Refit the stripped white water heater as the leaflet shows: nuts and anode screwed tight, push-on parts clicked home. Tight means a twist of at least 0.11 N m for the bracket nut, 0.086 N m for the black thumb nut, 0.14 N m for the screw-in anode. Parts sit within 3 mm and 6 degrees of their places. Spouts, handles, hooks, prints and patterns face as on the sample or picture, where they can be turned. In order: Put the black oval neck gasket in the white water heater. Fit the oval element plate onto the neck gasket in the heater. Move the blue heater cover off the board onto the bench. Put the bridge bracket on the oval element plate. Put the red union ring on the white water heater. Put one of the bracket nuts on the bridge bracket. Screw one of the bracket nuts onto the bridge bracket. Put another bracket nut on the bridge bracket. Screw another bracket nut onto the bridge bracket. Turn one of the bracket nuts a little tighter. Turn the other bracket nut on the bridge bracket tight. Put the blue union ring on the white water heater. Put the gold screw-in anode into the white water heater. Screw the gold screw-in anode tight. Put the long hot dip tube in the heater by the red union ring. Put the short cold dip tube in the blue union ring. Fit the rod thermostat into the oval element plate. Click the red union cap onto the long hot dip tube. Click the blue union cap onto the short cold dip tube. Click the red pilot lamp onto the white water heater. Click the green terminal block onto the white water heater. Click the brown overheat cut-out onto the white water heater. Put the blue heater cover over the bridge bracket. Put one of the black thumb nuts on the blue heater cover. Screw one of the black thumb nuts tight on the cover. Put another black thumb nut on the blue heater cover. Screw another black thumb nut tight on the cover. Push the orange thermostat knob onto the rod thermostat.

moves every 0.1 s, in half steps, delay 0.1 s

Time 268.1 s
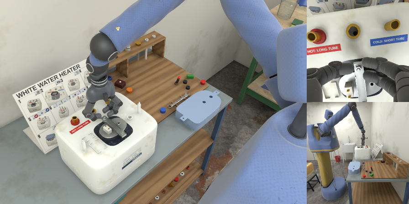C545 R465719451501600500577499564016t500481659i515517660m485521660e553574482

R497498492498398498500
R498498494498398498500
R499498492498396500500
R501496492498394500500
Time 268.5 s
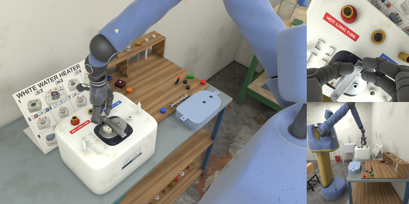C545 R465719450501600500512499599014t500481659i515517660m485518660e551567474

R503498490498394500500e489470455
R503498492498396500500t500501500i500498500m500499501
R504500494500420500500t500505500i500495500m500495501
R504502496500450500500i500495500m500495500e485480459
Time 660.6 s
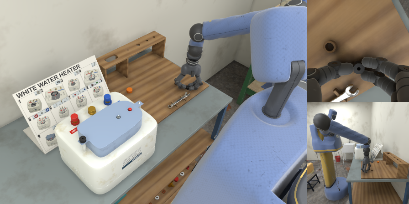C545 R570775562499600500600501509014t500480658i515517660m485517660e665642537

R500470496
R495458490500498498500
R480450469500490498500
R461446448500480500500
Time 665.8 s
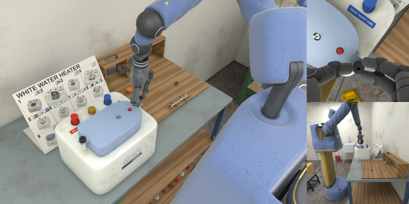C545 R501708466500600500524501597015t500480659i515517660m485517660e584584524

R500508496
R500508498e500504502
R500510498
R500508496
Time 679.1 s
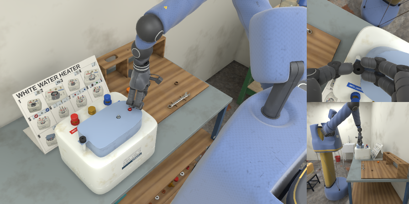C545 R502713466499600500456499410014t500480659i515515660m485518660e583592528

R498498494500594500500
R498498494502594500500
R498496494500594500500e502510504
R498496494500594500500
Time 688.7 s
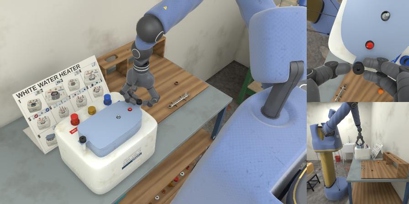C545 R502713465499600499407499536024t500474658i515519659m485522660e582583523

R500498498502432500500e502494496
R500498498500410500500i500501501
R500498496500406500500e504492496
R500498498500406500500
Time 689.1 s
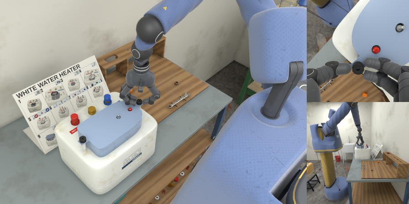C545 R502713466499600500400499495024t500476658i515522660m485522660e582582523

R500498498500406500500e499490492
R500498498500404500500
R498496498500404500500e499490492
R498498498500406500500
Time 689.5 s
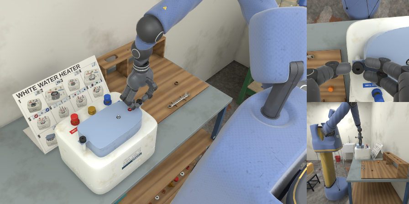C545 R501713466499600500428499431024t500476658i515523660m485522660e582579521

R500498496502406500500
R500498496502404500500e500490494
R498496498500404500500
R498496498500406500500e502490494
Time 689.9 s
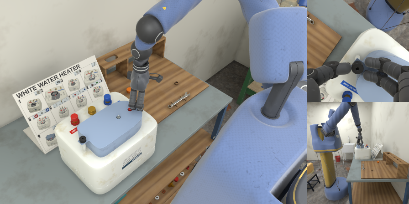C545 R501713466499600500490500400024t500475658i515523660m485522660e582577519

R500498496500406500500
R500498496500406500500e499488492
R500498496500404500500
R498498496500404500500e499490492
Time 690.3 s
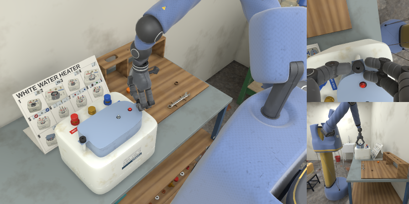C545 R501713466500600500557500418024t500476658i515523660m485522660e581574517

R498498496500404500500
R500496496500406500500e499488492
R500496496500406502500
R500498496500404502500e499490492
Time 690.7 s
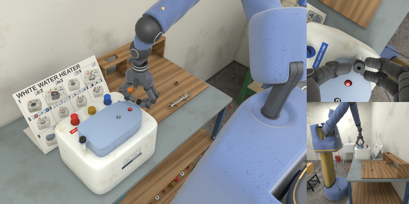C545 R501713466500600499597500476024t500476658i515523660m485522660e580571515

R500500496500404500500
R500498496500406500500e499490490
R500498494500406500500
R502496496500404500500
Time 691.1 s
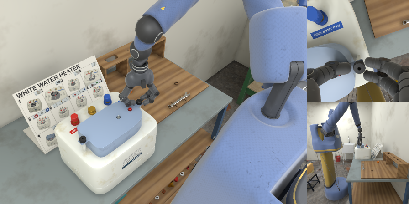C545 R501713465500600499585501553024t500476658i515523660m485522660e580567512

R502498496500406500500e499488492
R502498496500406500500
R500498496500404500500e499488490
R500498498500404500500
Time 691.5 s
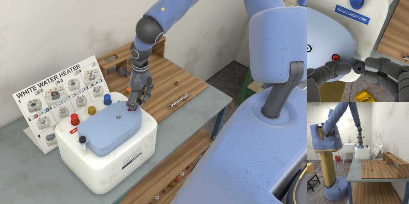C545 R501713465500600500537500593024t500476658i515523660m485522660e579565510

R502496498500406502500e503490492
R502496496500406500500
R502498496500406500500e499490490
R500498498500414500500t500505501i500495500m500495500
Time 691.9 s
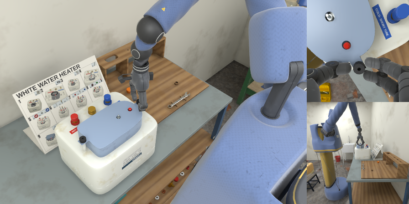C545 R501713465500600500468500595024t500476658i515523660m485522660e579562507

R500498498500438500500
R500498498500466500500t500505500i500495500m500495500
R500498496500486500500t500499500i500495500m500499500
Ri500495500
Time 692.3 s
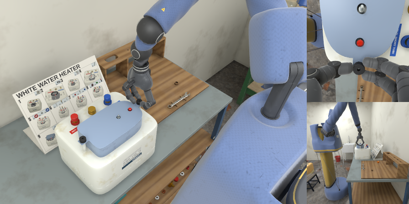C545 R501713465500600500428500569016t500480659i515518660m485519661e579560506

Ri500495499
Rt500501499i500499499m500498499
R500498496500512500500t500503498i500499498m500497498
R500498496500548500500t500504498i500498498m500496498e503506508
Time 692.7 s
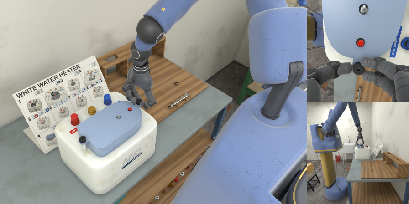C545 R501713465500600500427500568016t500478659i515514660m485519661e579560505

R500498496500580500500t500504498
R500498496502592500500i500497499m500495498
R500496496500594500500e503516514
R500496496500596500500
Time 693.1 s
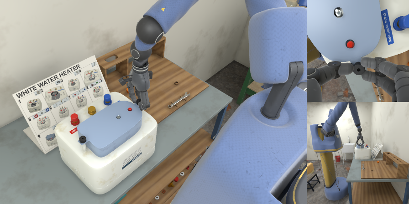C545 R501713465500600500468500595014t500480658i515515660m485519660e579562507

R500498496500596500500t500504498
R500498496500596500500e503516514
R502498494500596500500m500494497
R502498494502596500500
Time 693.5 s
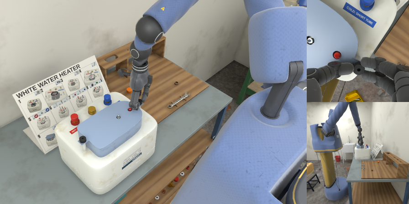C545 R501713466499600500546501589014t500480658i515515660m485519661e580566511

R502498494500594500500e503518514
R502498494500594500500
R502498494500596500500e503518514
R499498492500596500500
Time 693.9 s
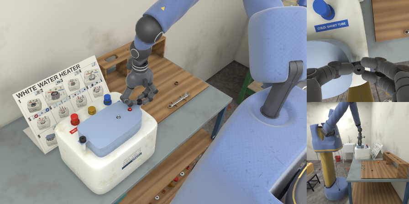C545 R501713466500600500589501546014t500480658i515515660m485519660e580568512

R499496492500594500500e503518514
R499498492500594500500e505516512
R499498492502596500500e503516512
R499496492502596500500e505518516
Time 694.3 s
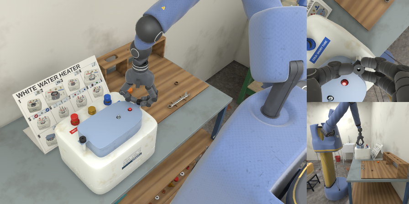C545 R501713466500600499597500476014t500480658i515515660m485518660e581571515

R497496492500596500500e505518516
R497498492500594500500e505516514
R497498492502594500500e503516514
R497498492502594500500e503516514
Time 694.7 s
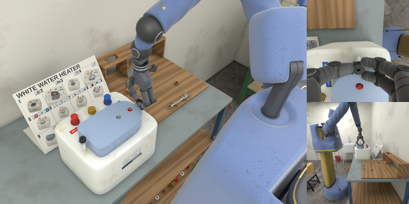C545 R502713466500600499551500414014t500480658i515514660m485518660e581575518

R498496494500596500500e505516512
R498496494500596500500
R498496494502596500500e503516512
R498496494502596500500e503512508
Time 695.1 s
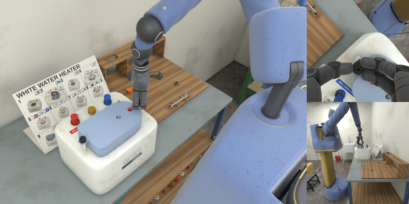C545 R502713466500600499482499402014t500479658i515514660m485517660e582578520

R498498494500594500500
R498496496500594500500e505516512
R498496496500596500500
R498498494502596500500e501512508
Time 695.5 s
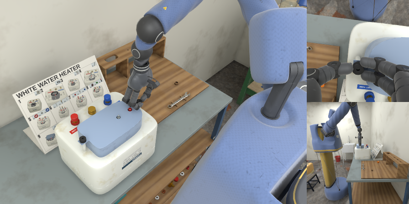C545 R502713466500600499428499430014t500479658i515514660m485517660e582580521

R498498496502596500500
R498496496500594500500e500512506
R498496496500594500500t500504499m500497499
R500498496500578500500t500502499i500499499m500498499
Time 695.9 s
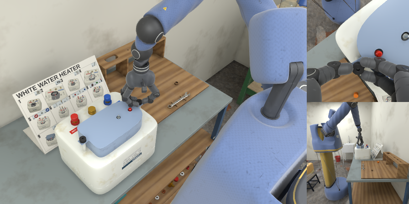C545 R502713465499600500400499495014t500479658i515514660m485517660e582582522

R500498496500552500500t500499500i500501500m500501500e504510506
R500498496500528500500t500498500i500502500m500502500
Rt500497500i500503500m500503500
Rt500496500i500505500m500504500
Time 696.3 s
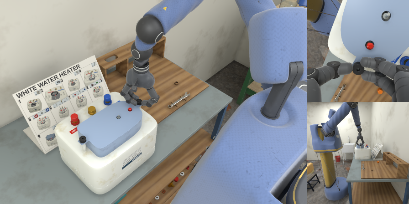C545 R501714465499600500407499536016t500478659i515514660m485519660e582583523

Rt500497500
Rt500499500i500506500
R500496496500498500500t500501500
R500496496500468500500
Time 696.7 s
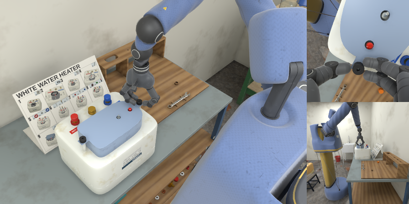C545 R501714465499600500407499537024t500475659i515520660m485523660e582583523

R500498498500430500500e502494498
R500498500500410500500
R500498498500406500500e502492496
R500498498500406500500
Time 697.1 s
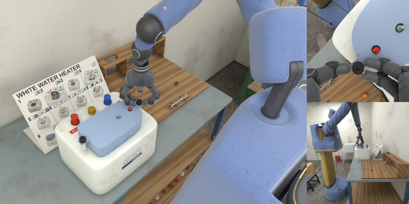C545 R501713466499600499401499486025t500476658i515523660m485523660e582581522

R500498498502406500500e502490494
R500498498502406500500
R500498496500406500500e502490494
R498496498500406500500
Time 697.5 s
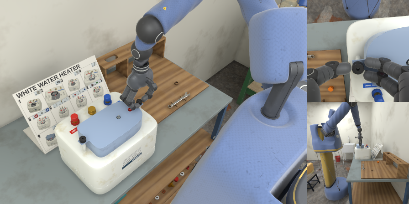C545 R501714466499600500427500431025t500476659i515523660m485523660e582579521

R498496498500404500500e502490496
R500498498500406500500
R500498496500406500500e502492494
R500498496500406500500
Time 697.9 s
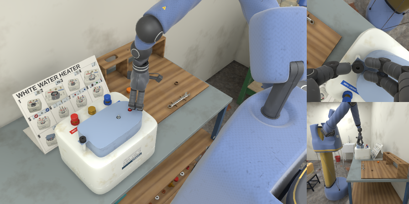C545 R501713466499600500490500401025t500476659i515523660m485523660e582577519

R498498496500406500500e499490492
R498498498500406500500
R498498496500406500500e499488492
R500498496500404500500
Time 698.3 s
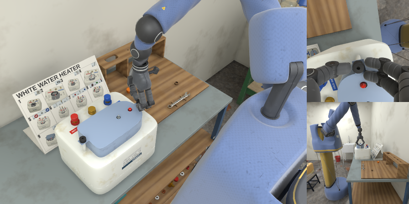C545 R501713466500600499557500418025t500476659i515523660m485523660e581574517

R500498496502406502500
R500496496500406502500e499490492
R500496496500406500500
R498496496500406500500e499488492
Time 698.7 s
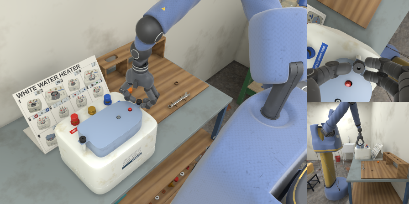C545 R501714466499600500597500475025t500476659i515523660m485523660e581571515

R500500496500406500500
R500498496500406500500e499490492
R500498494500406500500
R500496494500406500500e499488492
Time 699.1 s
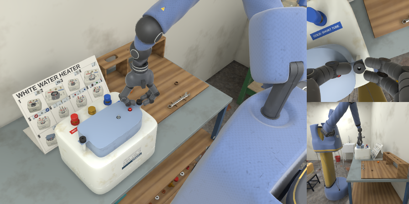C545 R501714465500600500590500544025t500476659i515523660m485523660e580568513

R502498496500406500500
R502498498500404500500e501490492
R502498496500416500500t500506500i500495500m500495500
R500496496500442500500
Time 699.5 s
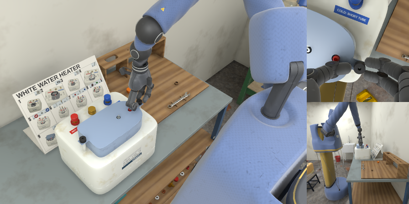C545 R501714465500600500539500592025t500476659i515523660m485523660e579565510

R500498498500468500500i500495500m500495500
R500498498t500503500i500495500m500500499
Rt500499499i500500499m500499499
R500498496500500500500t500502497i500498498m500496498
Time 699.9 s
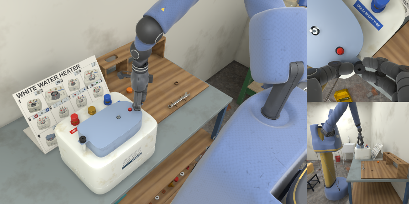C545 R501713465500600500511500599016t500480659i515518660m485519660e579564509

Rt500504497i500496498m500494498
Rm500495498
R500498496500514500500m500495498e505518518
R498498496500552500500e508542536
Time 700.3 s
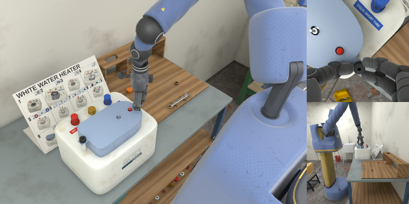C545 R501713465500600500512500599015t500481658i515518660m485519660e579564509

R498498496500584500500t500505498i500496498m500494498
R500498498500594500500t500505497i500495497m500493497
R500498496502596500500t500506497e503520516
R500498496502596500500
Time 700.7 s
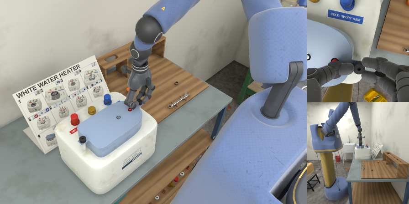C545 R501713466500600499566501575015t500481658i515517659m485518660e580571515

R500498496500596500500e505516514
R500498496500596500500
R500498496500596500500e505516514
R500496494500596502500
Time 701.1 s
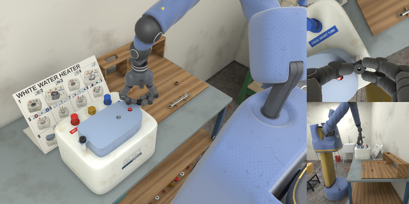C545 R501714466500600500599500513014t500481658i515517659m485518660e580574517

R502496494502596500500e505516512
R502498494500596500500
R500498494500596500500e505514512
R500496494500594500500
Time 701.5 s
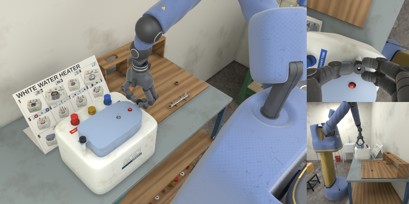C545 R501714466500600499578500437014t500481658i515517659m485518660e582578520

R499496492502594500500
R499498492502596500500e503516512
R500498494500596500500e505512508
R499496492500596500500
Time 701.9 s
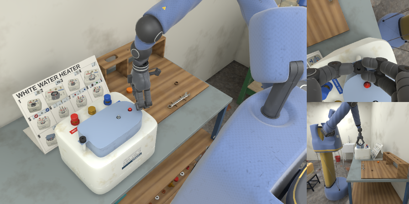C545 R501714466500600500518500402014t500480658i515517659m485517660e582580521

R499496492500596500500e503516510
R499498492502596500500e503514510
R498498494502596500500e501514508
R498498494500596500500
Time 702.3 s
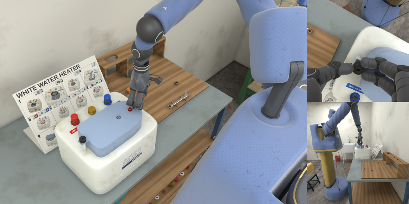C545 R502714466500600500457500410014t500480658i515514658m485518660e582582523

R496496494500596500500t500509496i500499500m500491496e503514510
R496496496500596500500
R496496496502598500500e501512508
R496498496502598500500
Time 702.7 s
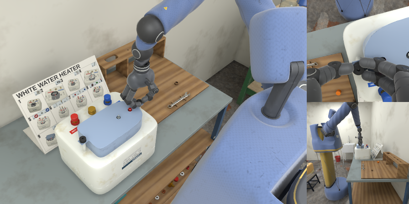C545 R502714465499600499408499460012t500480658i515511657m485519660e582585524

R496498496500596500500i500502502m500490495e500512506
R496498498500596500500
R498498498500570498500
R498498498500530498500
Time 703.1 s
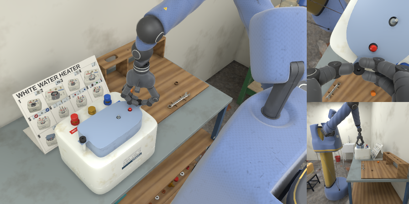C545 R502714465499600500404499528012t500481658i515511658m485520661e582587525

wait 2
R500498498
hold
Ri500503502m500488494
hold
R500498496500500500500
hold
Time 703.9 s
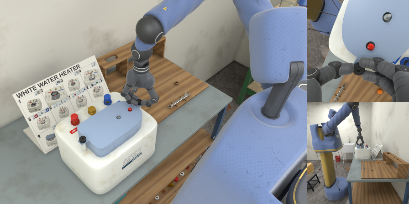C545 R502714465499600500406499534012t500481658i515511658m485520661e582588526

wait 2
Rt500507497m500489495
Rt500503499i500501501m500495498
Rt500499500i500500499m500501500
Rt500498500i500501500m500502500
Rt500497500i500503500m500503500
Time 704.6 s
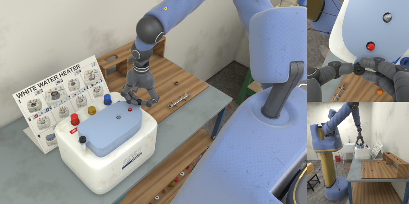C545 R502713465499600500406499534015t500479658i515512658m485521661e582588526

R500498498t500496500i500505500m500504500
Rt500495500i500510501m500504500
Rt500497500i500509501m500501499
Rt500499500i500506501m500499499
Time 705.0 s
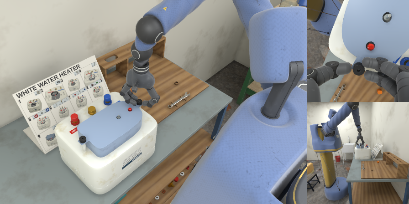C545 R502714465499600500406499534025t500475658i515519659m485525661e582588526

hold
hold
R500484500
R498470506t500498500i500503500m500502500
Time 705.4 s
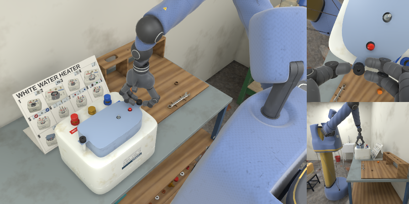C545 R502713465500600500406500534026t500475658i515523660m485524660e582588526

R498484530500498500500t500493500i500508500m500507500
R498514558500494500500
R497536580500492500500e534532524
R496544590500492500500e532534524
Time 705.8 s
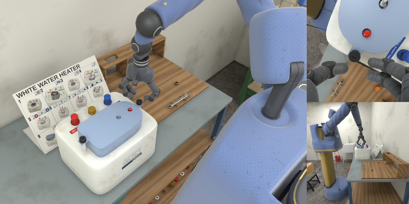C545 R501713474499600499405500531038t500469658i515530660m485530660e587589527

R494544589502494500500e528538524
R494546587502494500500e523538523
R491548585502492502500e519538519
R490548587502492502500e517538519
